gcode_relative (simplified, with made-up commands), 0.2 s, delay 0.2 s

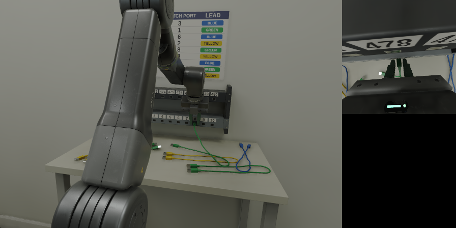R 681 121 911, 44 16 -88, 34 -94 0, 20. Base. Camera -145 -244 1144, 84 50 -22, 51 -86 3

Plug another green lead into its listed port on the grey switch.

G91 G1 X-8.0 Y-3.2 Z9.4 A-0.1 B0.1 C-0.3 S20.4
